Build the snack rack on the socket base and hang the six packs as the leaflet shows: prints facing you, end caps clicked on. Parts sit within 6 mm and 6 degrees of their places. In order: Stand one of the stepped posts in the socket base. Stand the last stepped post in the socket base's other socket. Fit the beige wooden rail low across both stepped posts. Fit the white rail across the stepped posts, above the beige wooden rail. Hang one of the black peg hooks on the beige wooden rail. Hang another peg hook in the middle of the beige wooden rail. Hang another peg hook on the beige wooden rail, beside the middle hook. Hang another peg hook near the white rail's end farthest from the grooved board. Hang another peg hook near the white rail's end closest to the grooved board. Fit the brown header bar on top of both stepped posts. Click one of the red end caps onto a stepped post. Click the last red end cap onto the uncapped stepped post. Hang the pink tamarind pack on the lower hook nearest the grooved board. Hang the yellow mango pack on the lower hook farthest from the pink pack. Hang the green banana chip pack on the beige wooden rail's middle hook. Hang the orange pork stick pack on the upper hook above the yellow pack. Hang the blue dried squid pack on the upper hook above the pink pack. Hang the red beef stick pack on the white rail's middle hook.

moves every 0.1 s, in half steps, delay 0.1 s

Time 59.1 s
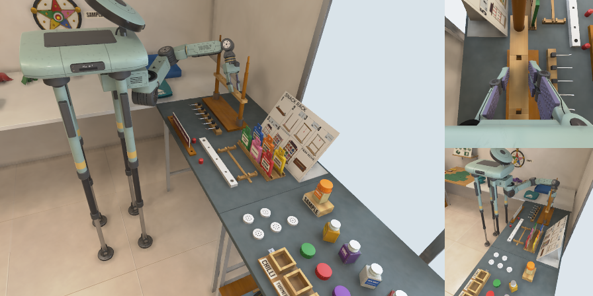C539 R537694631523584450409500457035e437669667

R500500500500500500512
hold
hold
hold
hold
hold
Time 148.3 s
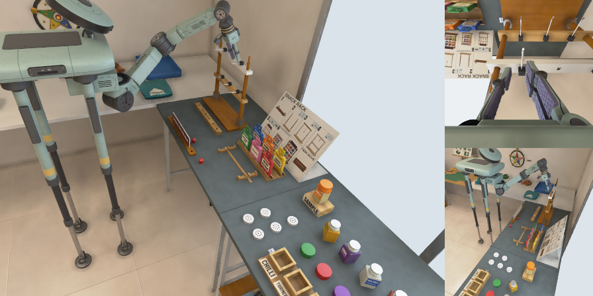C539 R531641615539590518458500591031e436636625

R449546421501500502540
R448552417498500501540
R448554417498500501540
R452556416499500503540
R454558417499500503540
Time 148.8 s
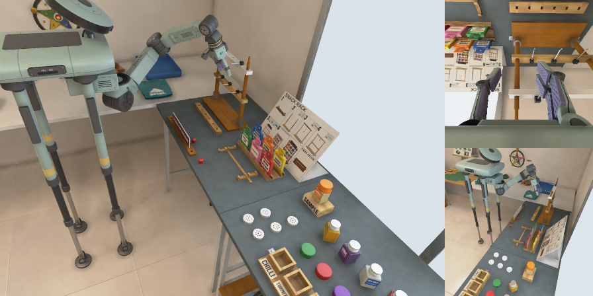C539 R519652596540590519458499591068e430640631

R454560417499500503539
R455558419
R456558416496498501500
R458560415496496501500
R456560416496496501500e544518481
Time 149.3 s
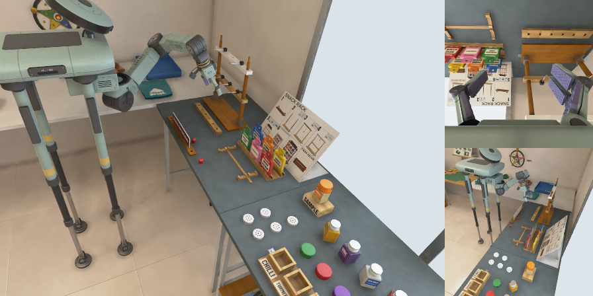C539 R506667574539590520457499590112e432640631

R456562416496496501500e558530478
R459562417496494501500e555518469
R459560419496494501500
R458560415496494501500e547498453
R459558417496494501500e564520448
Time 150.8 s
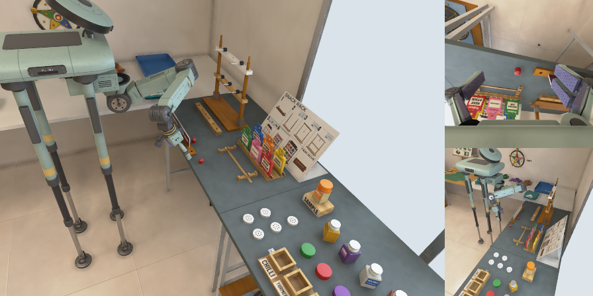C539 R471717505532592521438504578120e472652580

R458558415497488503500
R456558416499488503500
R457556418498488501500e498524396
R456556416498488501500e490524397
R456556416497488503500
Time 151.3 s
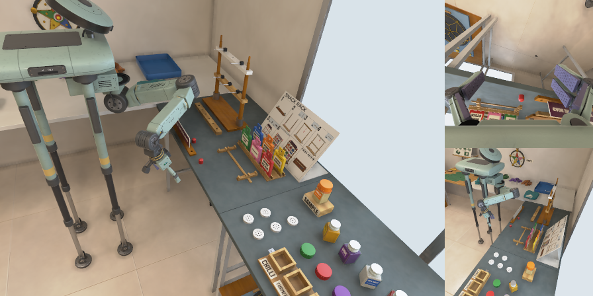C539 R460733483528593524429504570120e475659551

R453558415497486503500
R456554416499484503500
R456552416499484503500
R453552415499484503500
R453554415499484503500
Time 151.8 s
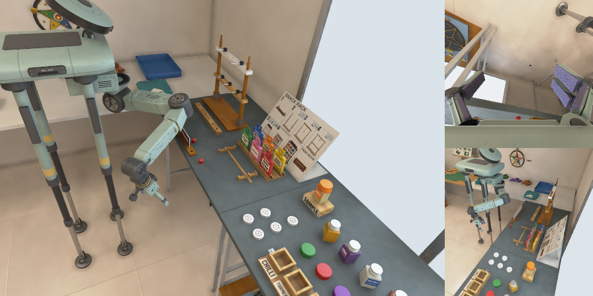C539 R448748460523593528420502560120e469670524

R456550420499484503500
R461542429499484503500
R472530447499488503500
R483520466496492501500
R492510484496494501500
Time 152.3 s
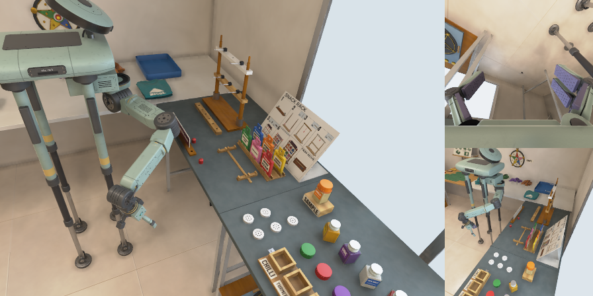C539 R437759442517593532412500548120e456681504

R498502494498498501500
hold
hold
hold
hold
hold
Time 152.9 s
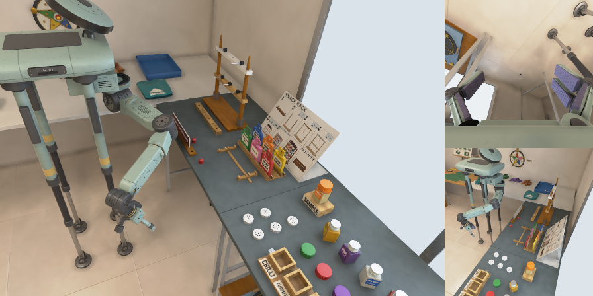C539 R436761439515594531411500545120e455682503

R500502500
R500506500
R500512500e500514500
R500520500e500522500
R500526500e500528500
R500532500e500532500
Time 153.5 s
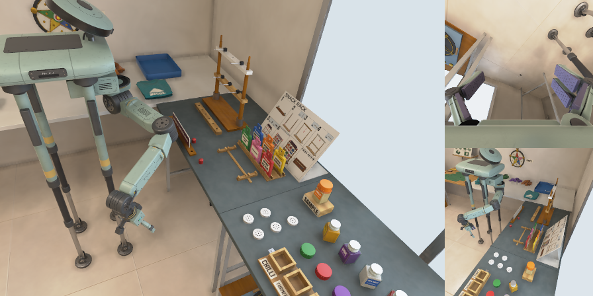C539 R436764439515594531411500545120e455685503

R500538500e500538500
R500544500e500542500
R500550500e500546500
R500550500e500546500
R500546500e500544500
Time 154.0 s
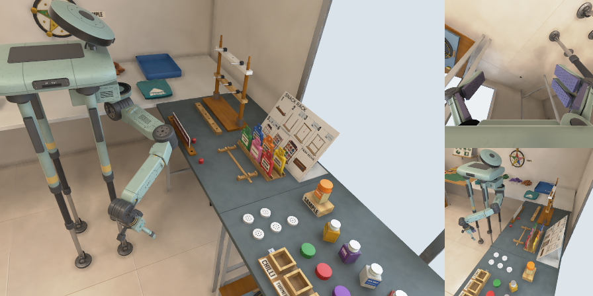C539 R436776439515594531411500545120e455695503

R500540500e500540500
R498536501e500536500
R500534500e500534500
R500534500e500534500
R500536500e500536500
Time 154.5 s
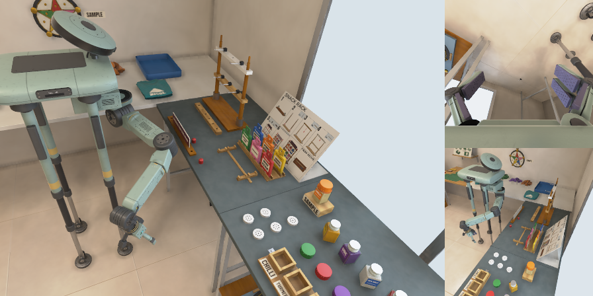C539 R436785439515594531411500545120e455706503

R500534500e500534500
R500530500e501530502
R500536500e500536500
R500540500e500540500
R500540500e500540500
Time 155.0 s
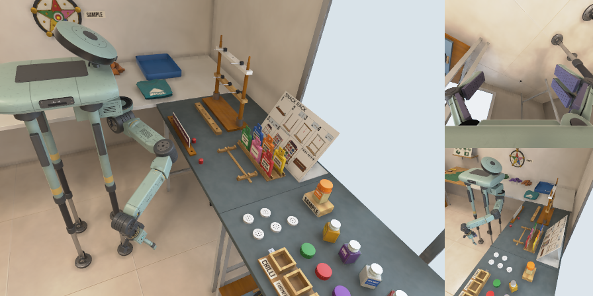C539 R436795439515594531411500545120e455715503

R500538500e500538500
R500536500e500538500
R500540500e500540500
R500542500e500542500
R500542500e500542500
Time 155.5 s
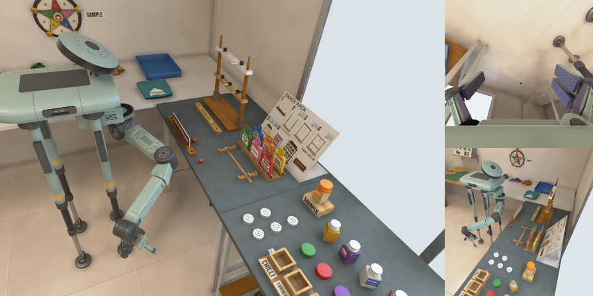C539 R436806439515594531411500545120e455726503

R500540500e500540500
R500540500e500540500
R500542500e500540500
R500536500e500536500
R500532500e500534500
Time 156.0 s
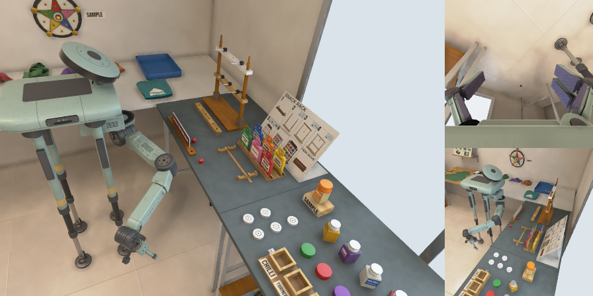C539 R436817439515594531411500545120e455737503

R500538500e500538500
R500542500e500542500
R500542500e500540500
R500536500e500536500
R500534500e500536500
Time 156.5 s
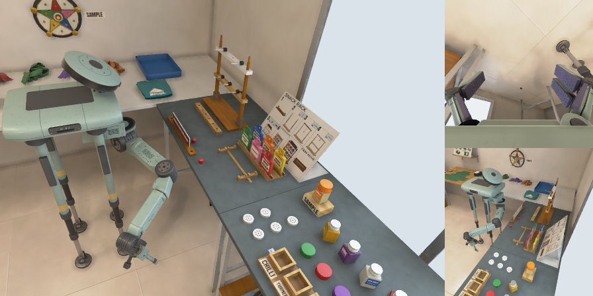C539 R436827439515594531411500545120e455747503

R500538500e500540500
R500546500e500546500
R500546500e500544500
R500540500e500540500
R500536500e500538500
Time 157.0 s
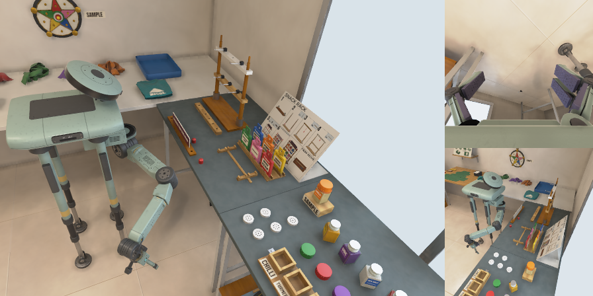C539 R436837439515594531411500545120e455758503

R500542500e500542500
R500544500e500544500
R500542500e500542500
R500540500e500540500
R500540500e500540500
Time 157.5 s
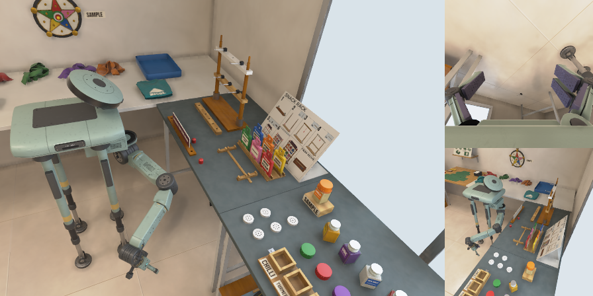C539 R436848439515594531411500545120e455769503

R500540500e500540500
R500538500e500538500
R500534500e500536500
R500526500e501532502
R500518500e500522500
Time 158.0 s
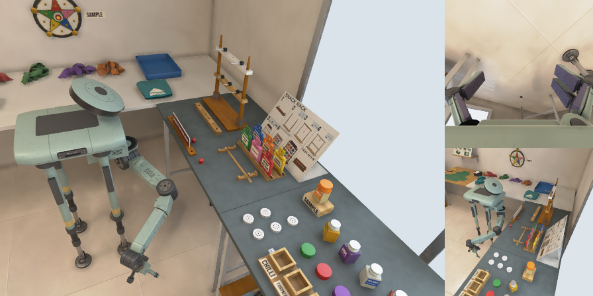C539 R436859439515594531411500545120e455779503

R500512500e499514498
hold
hold
hold
R507508512500498500460
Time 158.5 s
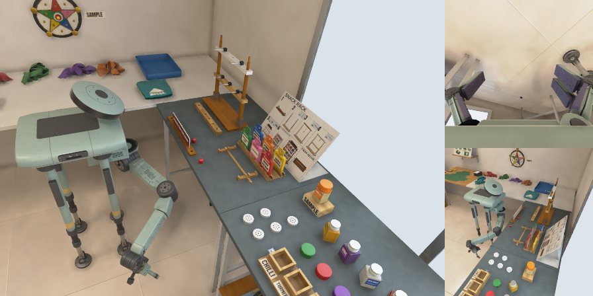C539 R436861439515594531411500545120e455782503

R512514527498496501460
R523520551499494503460
R533526571499492503460
R540532585499492503460
R546534594499492503460
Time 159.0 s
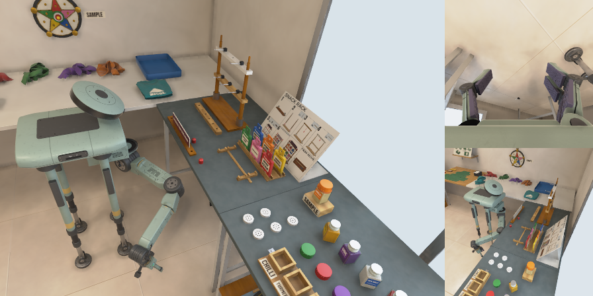C539 R441866451513594530409499541094e463783512

R546536596501492502460
R546536596501492502460
R547534598501492502465
R547532598501492502500
R549534597501492502500
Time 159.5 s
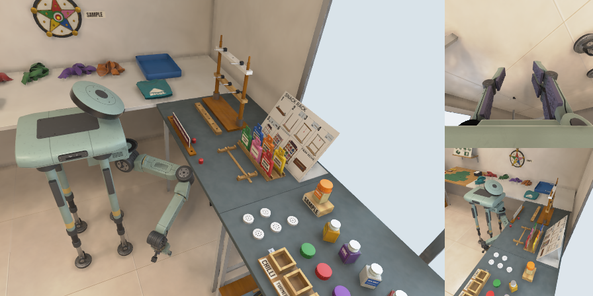C539 R454875477509595530406498534048e475784535

R548534595499492503500
R550534599501492502500
R550532599500492500500
R549530597500492500500
R548530595501492502500
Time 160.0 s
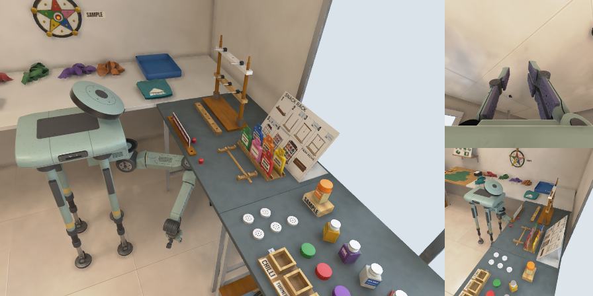C539 R467884503506595530404497527036e480784561

R548530595501492502500
R551532598500492500500
R551530596500492500500
R551532598500490500500
R550530595500490500500
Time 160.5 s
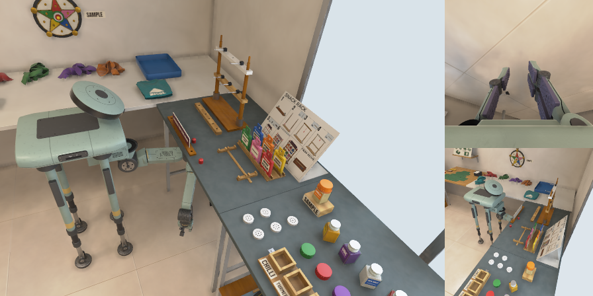C539 R480892529503595530402496520036e478784584

R551530596501490502500
R550530599503488501500
R551530596502488499500
R550530595500488500500
R551532598500488500500
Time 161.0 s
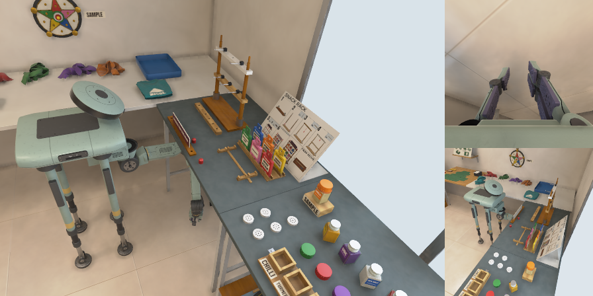C539 R494900554499595531401495510036e473785601

R551532598502486499500
R551532596502486499500e476534543
R550532595501486497500e471548547
R551534598501484497500e472544540
R550534595501484497500
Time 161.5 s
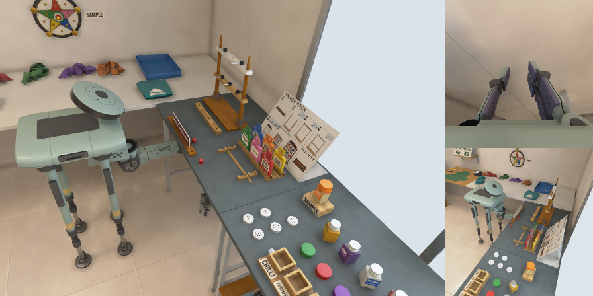C539 R507909581494595532400495496036e466792613

R549536593503482497500
R549540591503480497500e481558511
R547544591503480497500e482566504
R537548582503478497500e492558490
R531544567503480497500
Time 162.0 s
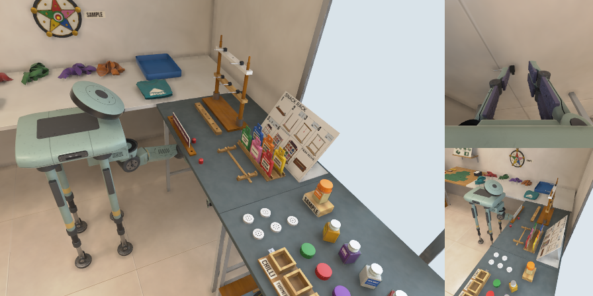C539 R520919605490594532402497478036e462805617

R519538546503482497500
R510530526503488497500
R503518509501494497500
hold
hold
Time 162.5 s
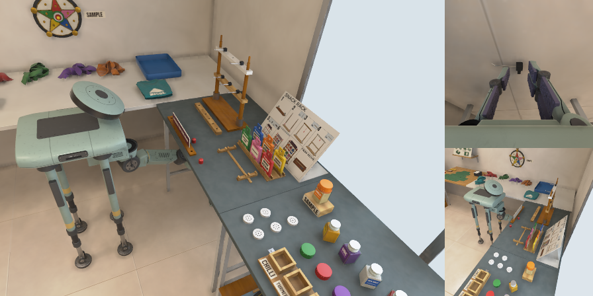C539 R523927614487594532406498466036e462815612

hold
hold
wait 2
R498514505
R495528508
R492538512
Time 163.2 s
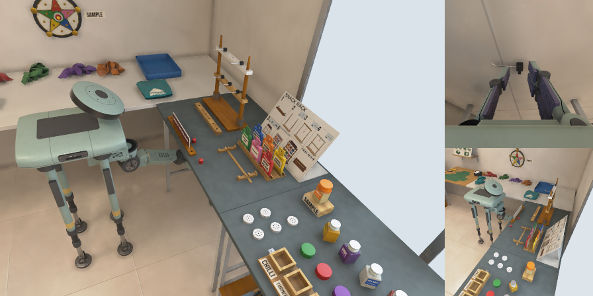C539 R523928615487594532406499467036e462815612

R494538513
R494534513
R495528510
R496524508
R498520505
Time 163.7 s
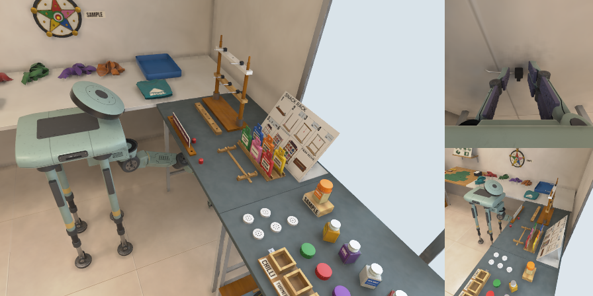C539 R522937618487594532406498467036e461822609

R499512503
hold
hold
R501504502497500497500
R501502502490500495500
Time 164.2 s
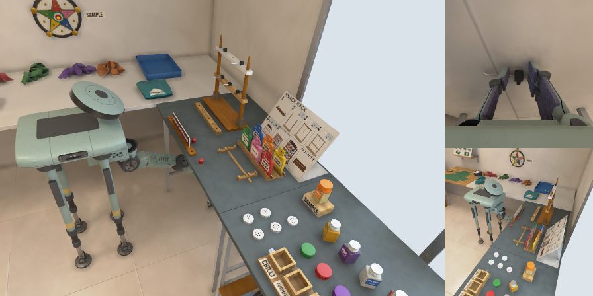C539 R521940618487594531406498467036e460824608

R501502502487500494500
R501502502489500493500
R501500502494500496500
R500500500
hold
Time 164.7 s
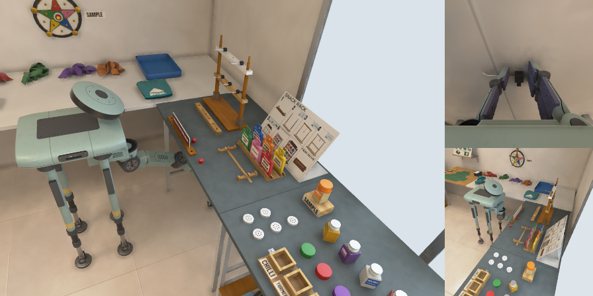C539 R521940619491597523406499467036e457823613

R500500500500500500500
hold
hold
R500500500500500500464
hold
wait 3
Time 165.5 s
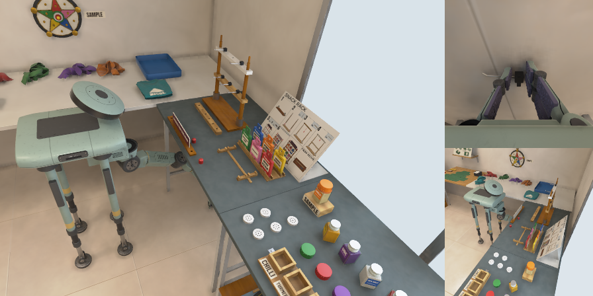C539 R521940619491597523406499467022e457823613

hold
hold
hold
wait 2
R500486500
R500474500
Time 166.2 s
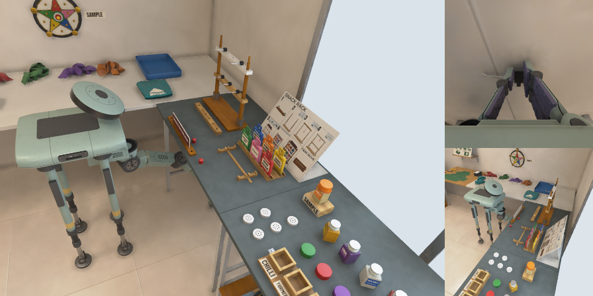C539 R521940619491597523406499467017e457823613

R501464502
R497464499
R494464489
R490466478
R480462456
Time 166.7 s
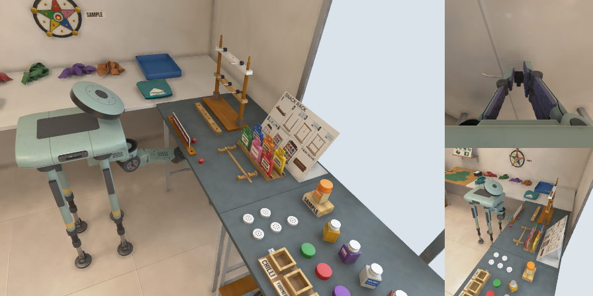C539 R521932619491597523406499467017e457816619

R469458439
R461456425501502502500
R458458415501504502500
R455460408501506502500
R453464409501508502500
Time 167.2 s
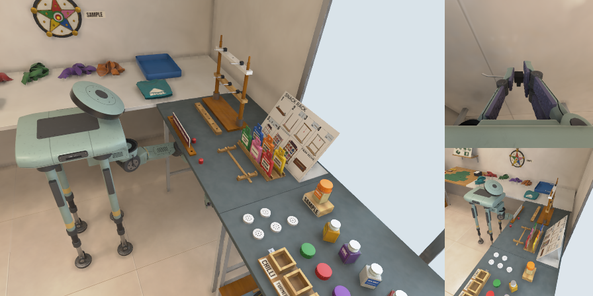C539 R514921604492597524405500468017e457805623

R454464404501510502500
R455466408501510502500
R453468407501510502500e518486480
R453468409501510502500e518494479
R454468404500510500500e523494470
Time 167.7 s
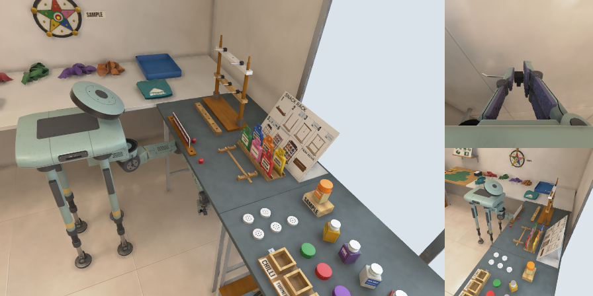C539 R500911577494597525403500477017e461798620

R454470406500510500500
R453472407501512502500
R455472408501512502500
R455470408501512502500
R454468404503512501500
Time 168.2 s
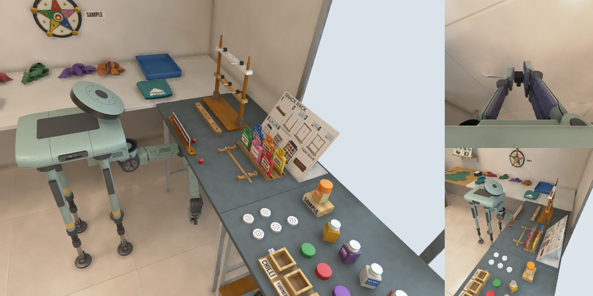C539 R488902552496596526401500487017e468797610

R454470406502512499500
R455472408500512500500
R455472408501512502500
R454470406503512501500
R454468406502512499500
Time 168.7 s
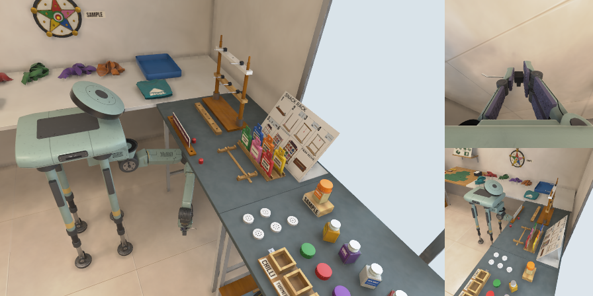C539 R476894527499596528400500498017e476797592

R454468406500512500500
R456470405500512500500
R457470407502512499500
R457468407502514499500
R456466405502514499500
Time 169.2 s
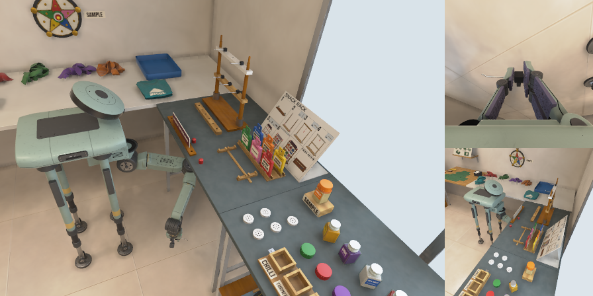C539 R464886502503595530400500509017e480797567

R459468406500514500500e490500404
R459468406500514500500e485500407
R458466409503514501500e479498408
R457464407502514499500
R459466406500516500500
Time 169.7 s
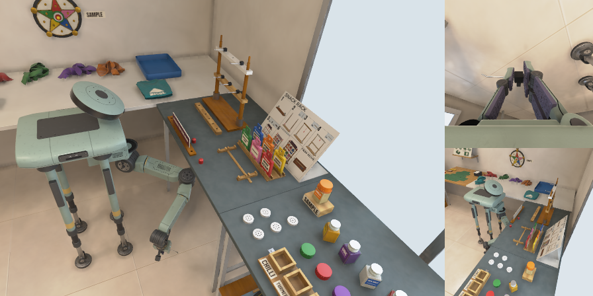C539 R452877477507595531403500522017e476796541

R459464406500516500500
R460462408502516499500
R460462410501518497500
R464464413502518499500
R470466426500516500500
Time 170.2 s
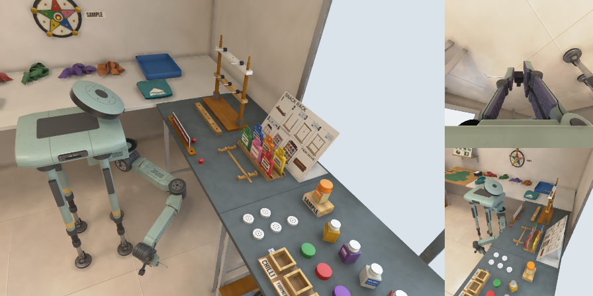C539 R441867452512594531407499537017e465792516

R477474443500512500500
R485482465499508498500
R493492481
hold
hold
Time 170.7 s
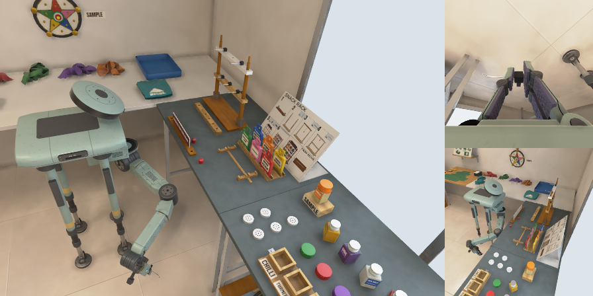C539 R435861439515594531411499546017e456789504

hold
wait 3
R500498500
R500494500
R500486500e499488498
R500480500e500480500
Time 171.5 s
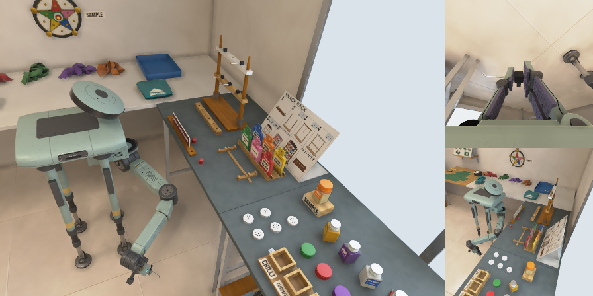C539 R435860439515594531411500545017e456789504

R500474500e500474500
R500468500e500468500
R500462500e500462500
R500456500e499456498
R500450500e500454500
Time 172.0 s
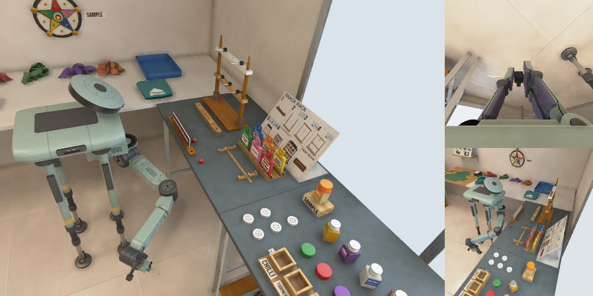C539 R435851439515594531411500545017e456781504

R500446500e500450500
R500446500e500450500
R500450500e499452498
R500460500e498460501
R500460500e498458501
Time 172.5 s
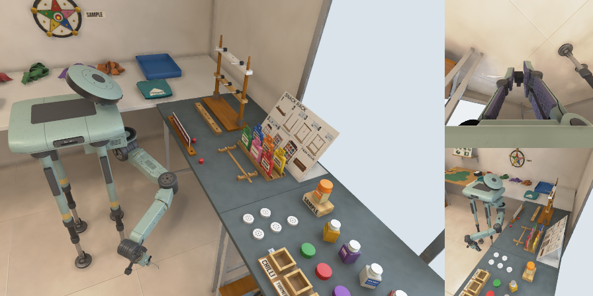C539 R435838439515594531411500545017e457768504

R500456500e500454500
R500456500e500456500
R500460500e500460500
R500460500e500462500
R500464500e498464501
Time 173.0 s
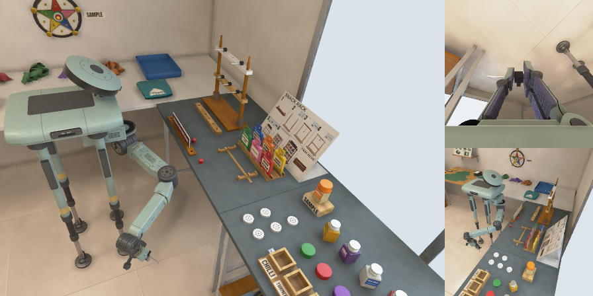C539 R435828439515594531411500545017e457757504

R500462500e500462500
R500458500e500456500
R500460500e500458500
R500460500e500462500
R500464500e498464501
